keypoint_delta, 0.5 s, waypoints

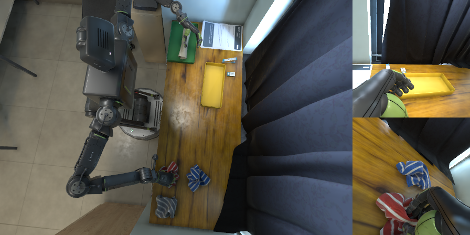R -56 1124 -128, -1 100 0, 96 1 -27, 20, tips 16 32 122, 21 66 125, 4 69 125, -13 66 121, -27 68 109. L 93 978 650, -5 65 -76, -100 1 7, 59, tips 15 -10 125, 21 -84 126, 4 -84 125, -13 -84 122, -28 -86 109. Base. Camera 1922, 0 98 20, 100 0 0

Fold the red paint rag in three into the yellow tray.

R501500499504499501495499503t499501502i500496500m500495501r500493500l500492500 L500500500496500500505500500t500500500i500500500m500500500r500500500l500500500 B500500500
